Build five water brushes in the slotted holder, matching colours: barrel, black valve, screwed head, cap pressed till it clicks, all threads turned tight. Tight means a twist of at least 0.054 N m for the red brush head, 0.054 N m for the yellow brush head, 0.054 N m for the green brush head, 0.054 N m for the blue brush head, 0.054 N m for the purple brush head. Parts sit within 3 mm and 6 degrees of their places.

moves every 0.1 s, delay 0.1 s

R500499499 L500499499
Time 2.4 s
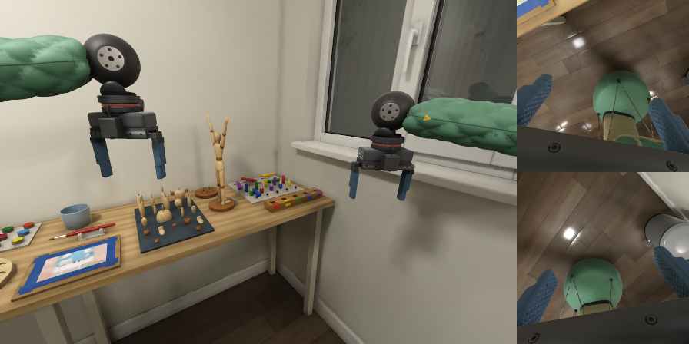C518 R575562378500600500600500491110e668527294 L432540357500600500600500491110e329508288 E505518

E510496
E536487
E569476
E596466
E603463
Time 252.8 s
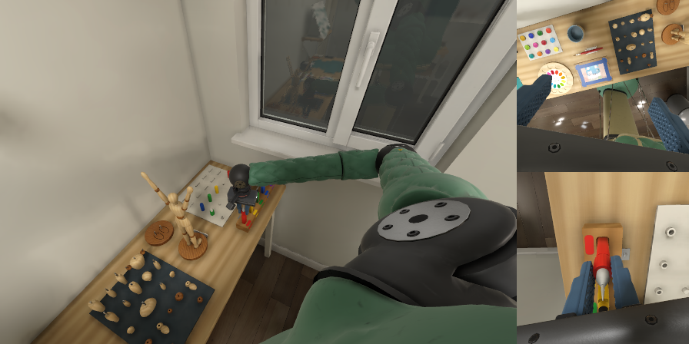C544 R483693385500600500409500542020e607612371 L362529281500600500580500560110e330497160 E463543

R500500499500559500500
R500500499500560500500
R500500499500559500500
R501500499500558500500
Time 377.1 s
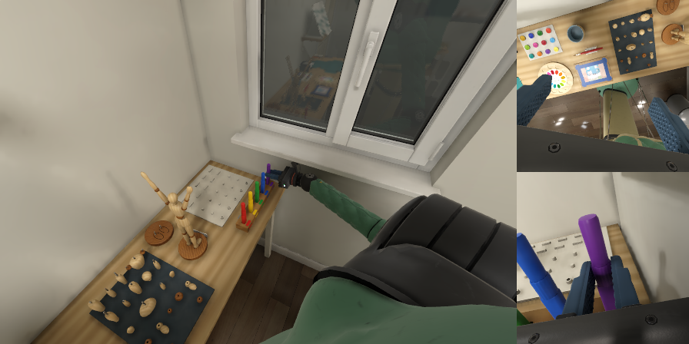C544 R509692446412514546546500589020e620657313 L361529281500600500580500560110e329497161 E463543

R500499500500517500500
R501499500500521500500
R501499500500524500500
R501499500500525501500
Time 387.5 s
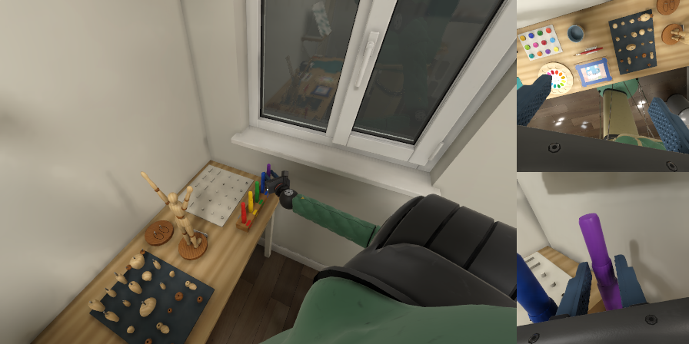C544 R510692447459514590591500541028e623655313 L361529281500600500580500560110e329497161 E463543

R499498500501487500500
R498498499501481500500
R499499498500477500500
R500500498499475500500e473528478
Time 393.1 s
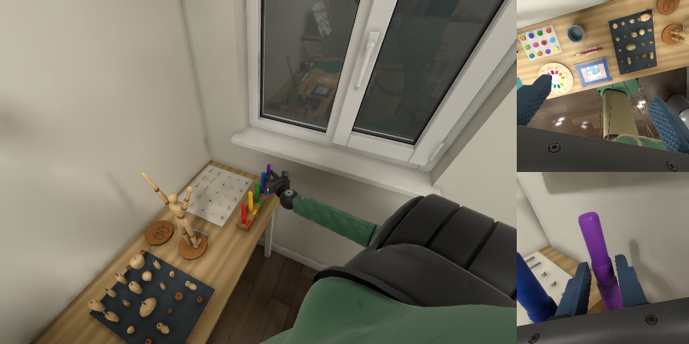C544 R510692447460514591592500540028e623655313 L361529281500600500580500560110e330497161 E463543

R500499499500499500500
R500498500500494500500
R499498500500488500500
R499498499500482500500
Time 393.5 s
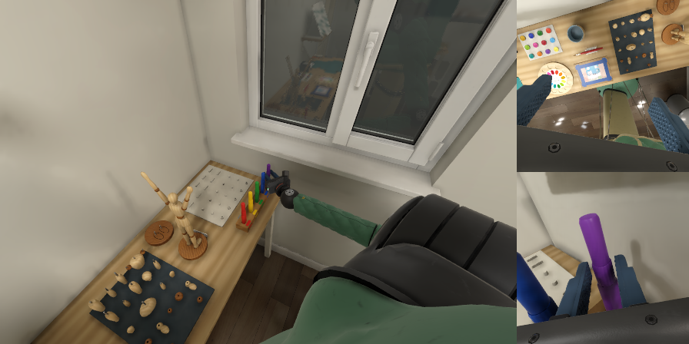C544 R510692447453514587588500548028e624654313 L361529281500600500580500560110e329497161 E463543

R498499498500478500500
R499500497500477500500e468535470
R500500497500477500500
R499498497500476500500
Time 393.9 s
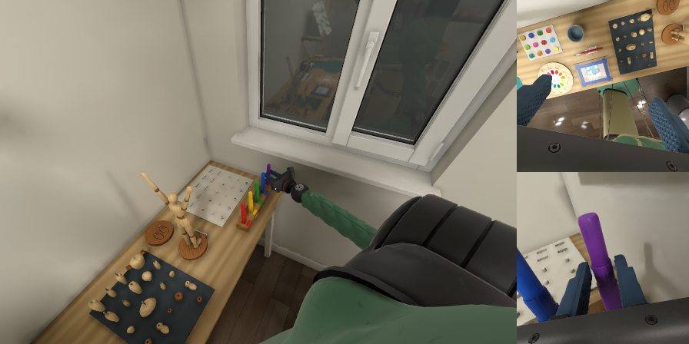C544 R509692446428514568569500572028e615664303 L361529281500600500580500560110e329497161 E463543

R499498498500477500500e483506513
R500498498500480500500
R500499498500485500500
hold
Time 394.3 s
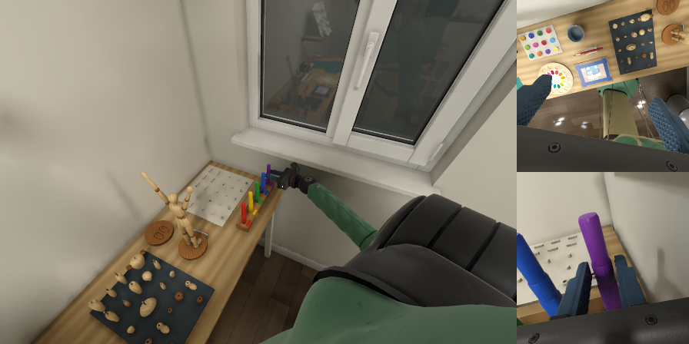C544 R509692446412514546547500589028e612664308 L361529282500600500580500560110e329497161 E463543

R500498498500497500500
R500497498
hold
R500498499500500500489
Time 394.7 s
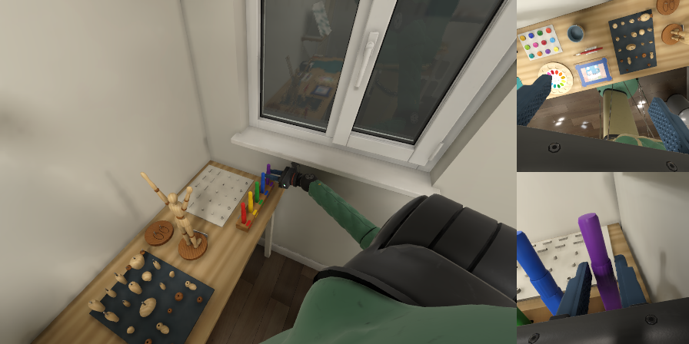C544 R509692446411514544544500590028e612664309 L361529281500600500580500560110e329497161 E463543

R500499499
hold
hold
R500499499500501500500
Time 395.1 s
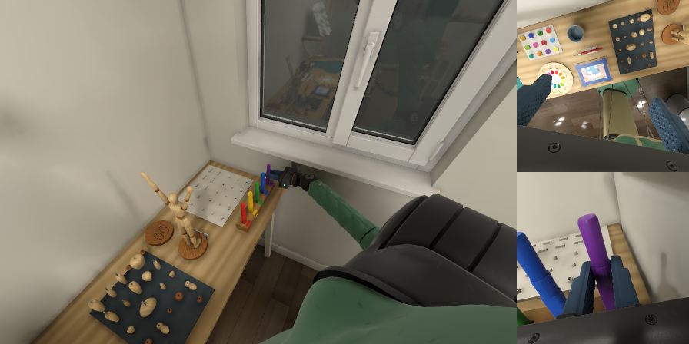C544 R509692446411514544544500590020e612664309 L361529281500600500580500560110e329497161 E463543

R500499499500505500500
R501500500501510500500
R501500500501517500500
R501500501500522500500
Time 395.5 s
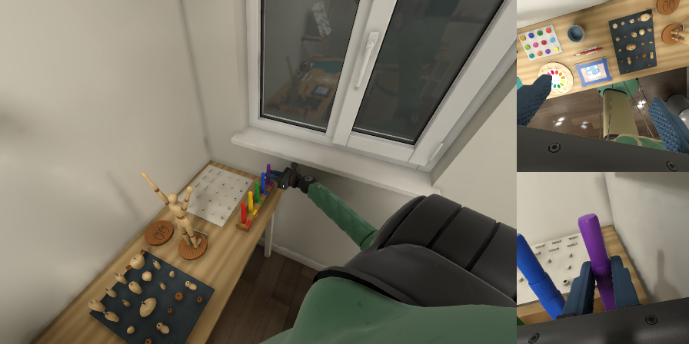C544 R509692446418514555555500583020e612665305 L361529281500600500580500560110e329497161 E463543

R501500501500524500500
R501499501500524500500
R501499500500524501500e529468531
R503500499500524501500e520472533
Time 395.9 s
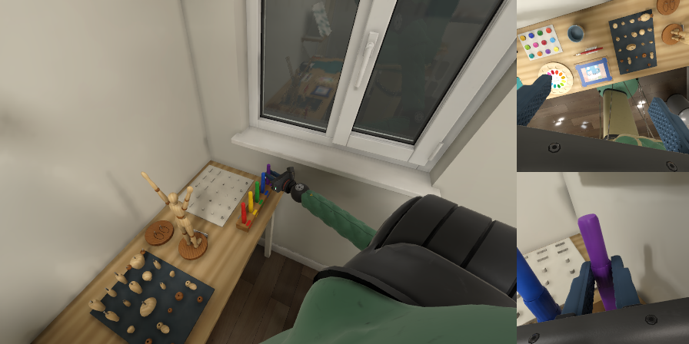C544 R509692447440513579580500560020e621658308 L361529282500600500580500560110e329497162 E463543

R503500499499521500500
R503500498499515500510
R502500497499509500508
hold
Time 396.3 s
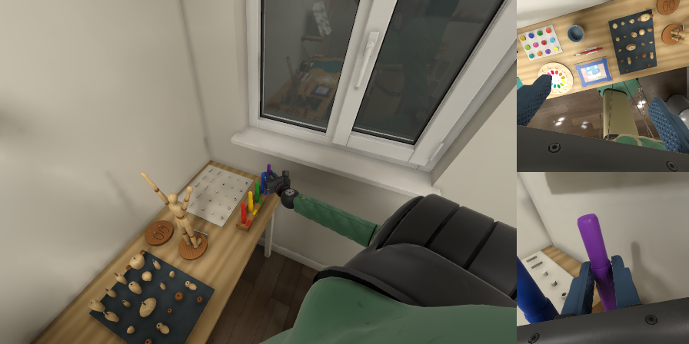C544 R510693446459514590591500541030e622655313 L361529281500600500580500560110e329497161 E463543

hold
R501499500500499500500
R500498500500496500500
R500498500500491500500
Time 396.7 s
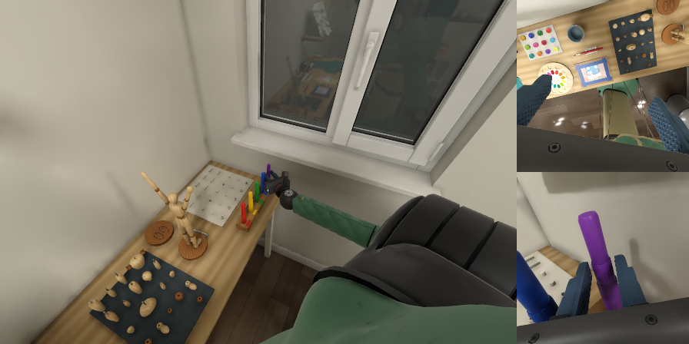C544 R510693447458514590591500542028e623655313 L361529281500600500580500560110e329497161 E463543

R499497499501484500500
R498498498501478500500
R499499497500476500500e474530473
R500500497499477500500e470528481
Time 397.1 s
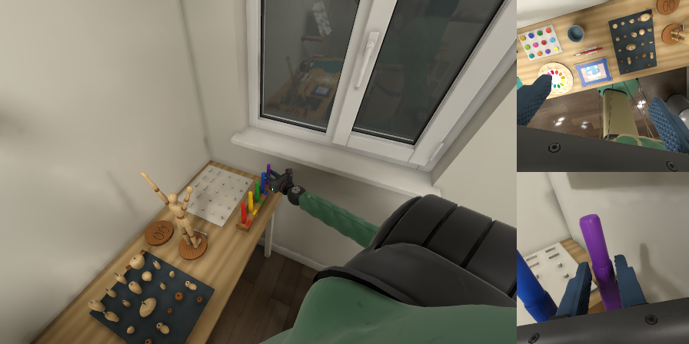C544 R509692446436514575576500565028e619660306 L361529281500600500580500560110e329497161 E463543

R499498498500476500500
R498499498500476500500
R499498498500479500500
R500498498500484500500e493498518
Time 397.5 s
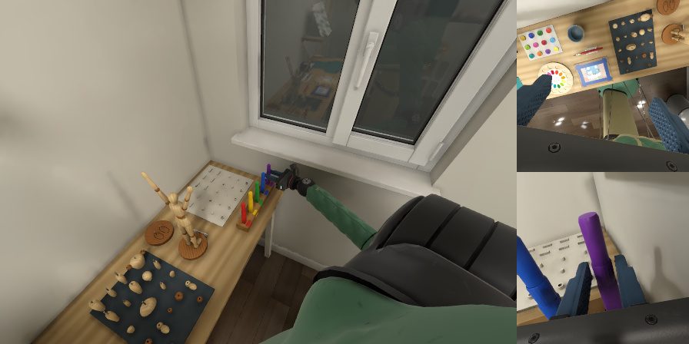C544 R509692446415514551552500585028e613664307 L361529282500600500580500560110e329497161 E463543

R501498498500490500500
hold
hold
hold
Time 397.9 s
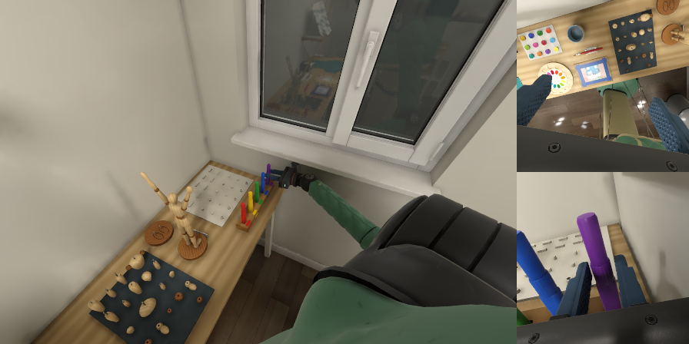C544 R509692445411514544544500590028e612664309 L361529281500600500580500560110e329497161 E463543

hold
hold
R505498497500500500506
R511497494
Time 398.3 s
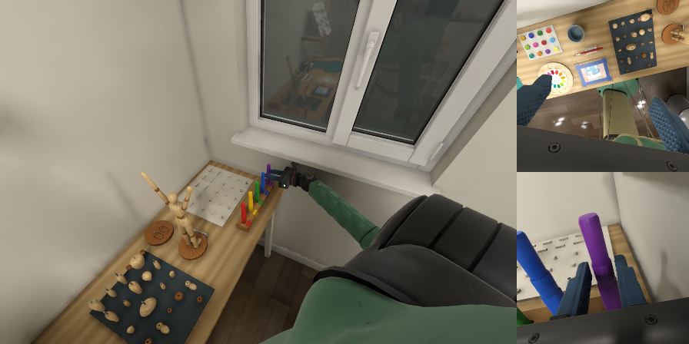C544 R510692445411514544544500590028e613663309 L361529281500600500580500560110e330497161 E463543

R519496490
R525494485501500500532
R528494479
R528493474
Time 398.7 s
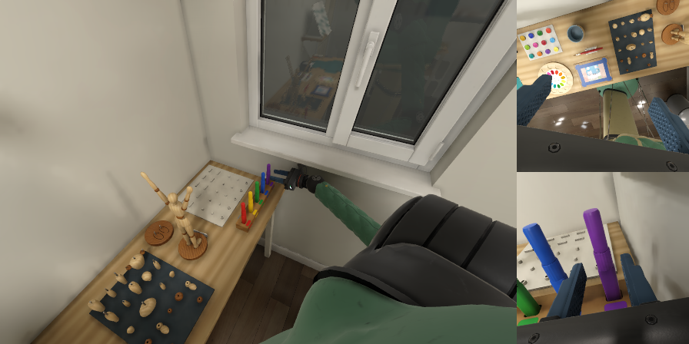C544 R519691440411514544544500590060e620661302 L361529281500600500580500560110e329497161 E463543

R525493471e517495474
R523493471e516496473
R518494477e511497479
R512496485
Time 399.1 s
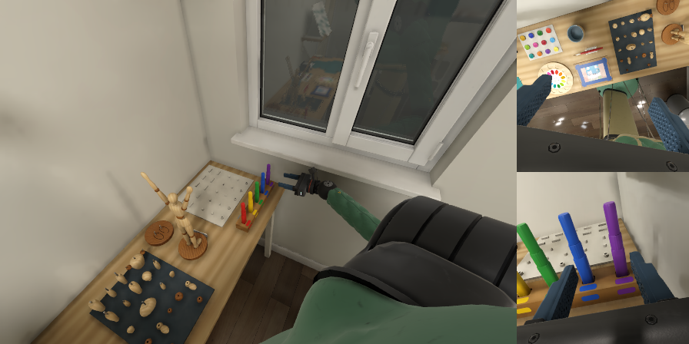C544 R528689430411514544544499590060e627659291 L361529282500600500580500560110e329497162 E463544

R505497492
hold
hold
hold
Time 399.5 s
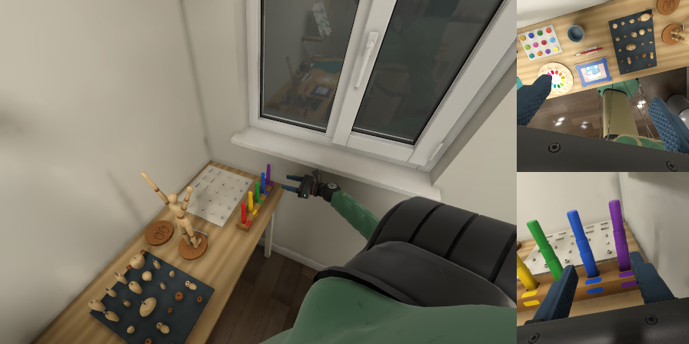C544 R529688428411514544544500590060e628659290 L361529282500600500580500560110e329497162 E463543

hold
hold
hold
hold
hold
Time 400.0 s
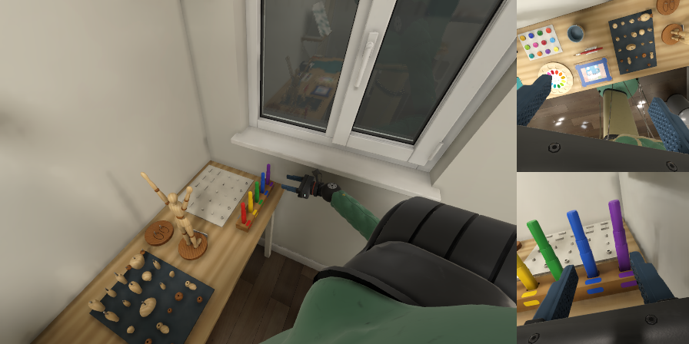C544 R529688428411514544544500590060e628659289 L361529282500600500580500560110e329497162 E463543

hold
hold
hold
hold
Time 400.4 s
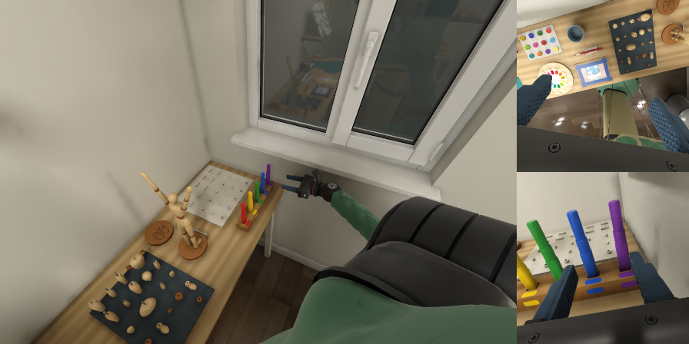C544 R529688428411514544544500590060e628659289 L361529282500600500580500560110e329497162 E463543

hold
hold
hold
hold
